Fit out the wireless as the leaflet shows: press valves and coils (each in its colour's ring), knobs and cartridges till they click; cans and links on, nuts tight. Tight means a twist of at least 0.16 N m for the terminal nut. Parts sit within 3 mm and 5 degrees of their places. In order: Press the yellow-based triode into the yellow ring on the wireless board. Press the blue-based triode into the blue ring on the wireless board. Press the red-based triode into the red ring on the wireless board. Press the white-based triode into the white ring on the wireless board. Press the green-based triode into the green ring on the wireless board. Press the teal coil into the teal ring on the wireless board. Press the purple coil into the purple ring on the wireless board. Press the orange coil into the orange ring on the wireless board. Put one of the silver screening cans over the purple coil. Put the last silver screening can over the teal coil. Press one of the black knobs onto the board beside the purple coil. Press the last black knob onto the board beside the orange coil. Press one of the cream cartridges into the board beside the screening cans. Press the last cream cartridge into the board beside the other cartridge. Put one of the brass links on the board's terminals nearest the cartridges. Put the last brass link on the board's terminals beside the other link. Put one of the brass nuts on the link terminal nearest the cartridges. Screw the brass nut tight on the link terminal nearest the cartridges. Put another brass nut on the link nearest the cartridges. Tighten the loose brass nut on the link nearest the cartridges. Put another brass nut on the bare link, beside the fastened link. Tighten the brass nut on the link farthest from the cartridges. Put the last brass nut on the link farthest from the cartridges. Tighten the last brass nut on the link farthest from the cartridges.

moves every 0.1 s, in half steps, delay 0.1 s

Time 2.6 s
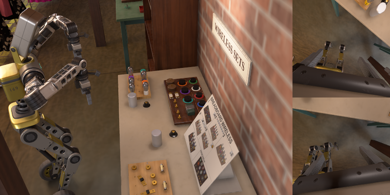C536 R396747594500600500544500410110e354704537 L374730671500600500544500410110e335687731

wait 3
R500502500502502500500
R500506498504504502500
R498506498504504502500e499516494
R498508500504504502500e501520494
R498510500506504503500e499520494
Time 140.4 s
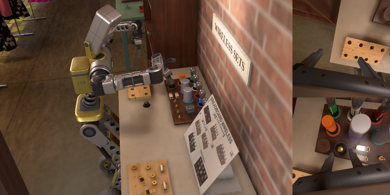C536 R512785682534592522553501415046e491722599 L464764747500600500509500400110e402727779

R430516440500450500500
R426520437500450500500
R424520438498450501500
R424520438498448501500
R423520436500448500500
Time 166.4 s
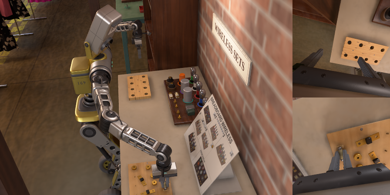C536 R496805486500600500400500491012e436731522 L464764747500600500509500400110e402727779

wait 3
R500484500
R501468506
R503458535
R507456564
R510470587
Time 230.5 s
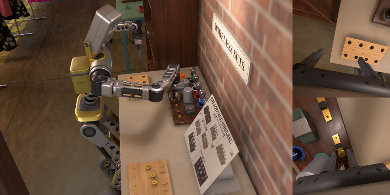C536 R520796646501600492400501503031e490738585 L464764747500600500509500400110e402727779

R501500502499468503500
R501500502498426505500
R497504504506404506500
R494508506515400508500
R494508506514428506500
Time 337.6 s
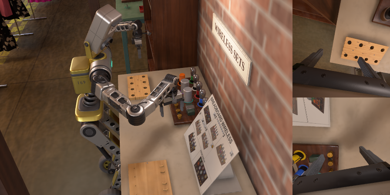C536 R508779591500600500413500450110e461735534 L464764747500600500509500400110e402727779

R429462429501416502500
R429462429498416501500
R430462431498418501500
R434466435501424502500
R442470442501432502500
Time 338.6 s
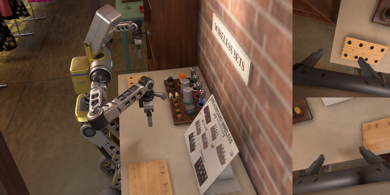C536 R480764563500600501511501401110e424725520 L464764747500600500509500400110e402727779

hold
hold
hold
hold
hold
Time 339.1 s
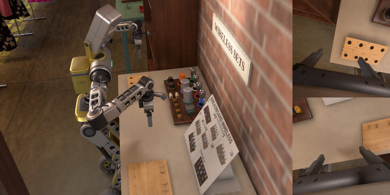C536 R480764563500600501510501401110e424725520 L464764747500600500509500400110e402727779

hold
hold
hold
hold
hold
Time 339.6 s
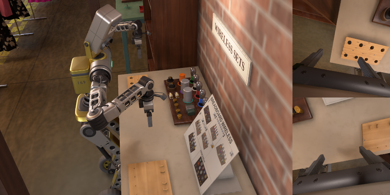C536 R480764563500600501510501401110e424725520 L464764747500600500509500400110e402727779

done
